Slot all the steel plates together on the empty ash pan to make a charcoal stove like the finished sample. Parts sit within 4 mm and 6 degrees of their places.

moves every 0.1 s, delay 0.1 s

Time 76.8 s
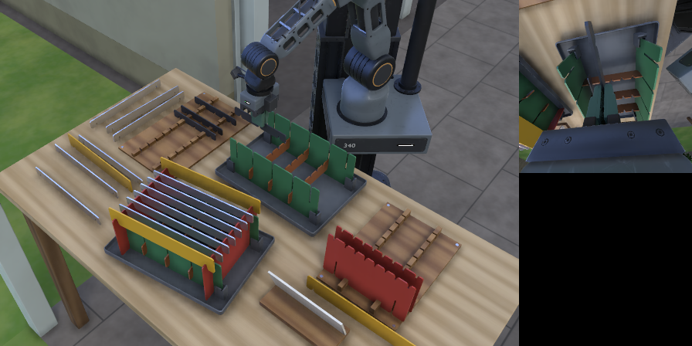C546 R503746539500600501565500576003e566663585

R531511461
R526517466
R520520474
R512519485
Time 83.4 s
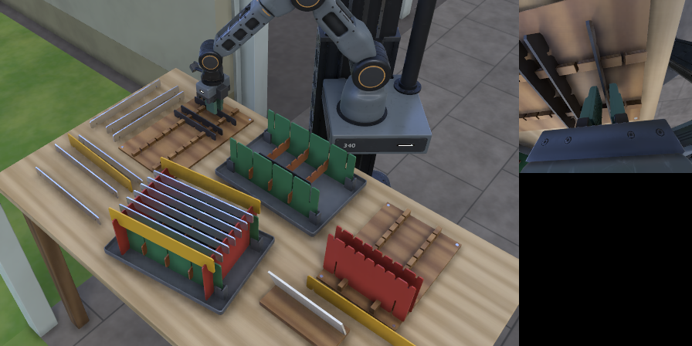C546 R466780598500600500565500576016e533678597

R500499500500500500484
hold
hold
R500500500
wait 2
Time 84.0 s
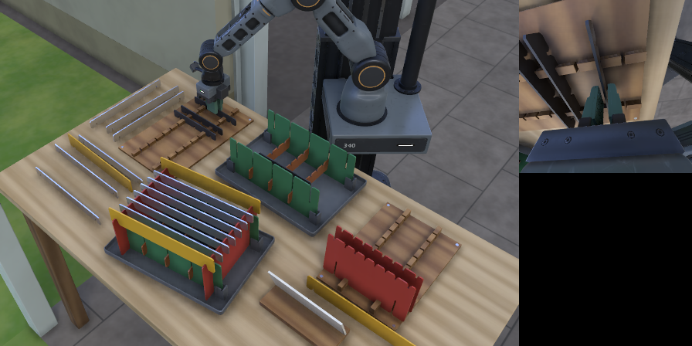C546 R467780598500600500565500576007e533678597

R500499500
R500495500
R500490500
R500486500
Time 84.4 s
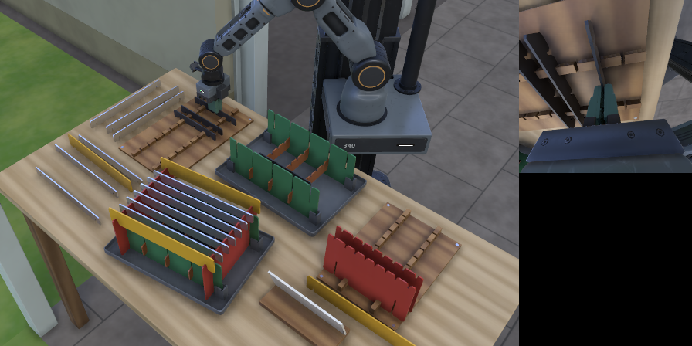C546 R467780598500600500565500576003e533678597

R499485500
R499490500
hold
hold
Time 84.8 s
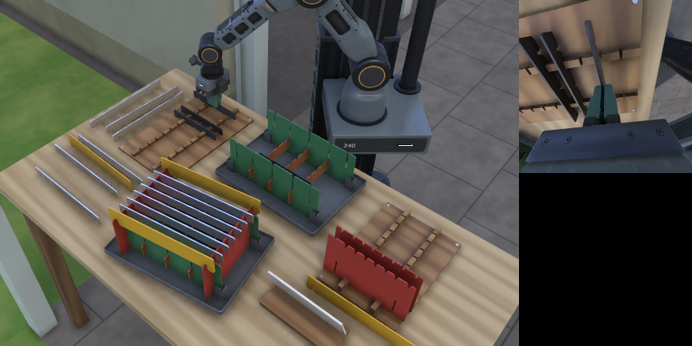C546 R466774598499600500565501576003e536676597

R505493495
R510484488
R517473478
R521467471
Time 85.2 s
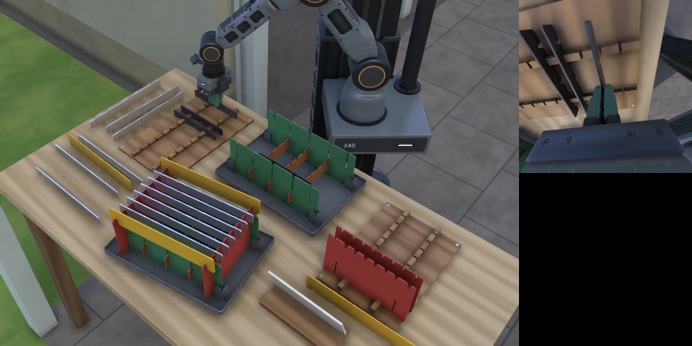C546 R468771596499600500565501576003e538674596

R526465467
R528467464
R530470461
R531474459
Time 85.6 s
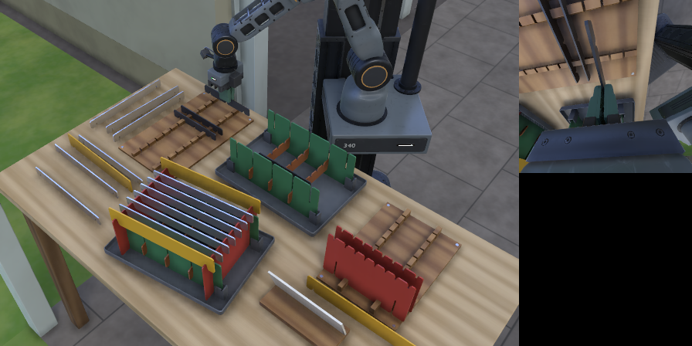C546 R479757582499600500565501576003e552667592

R533479458
R533484457
R534488455
R535492455
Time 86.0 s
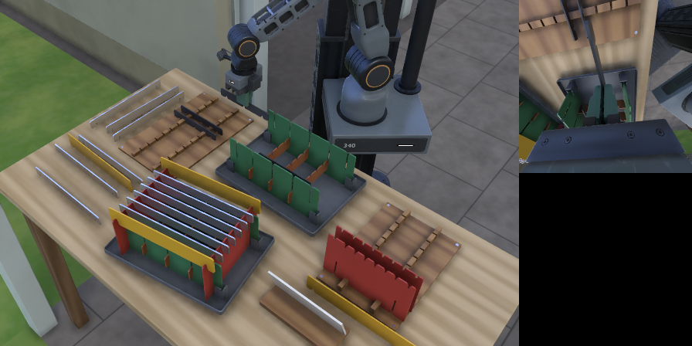C546 R493748564499600500565501576003e565663590

R536497455
R535501455
R535505454
R534509455
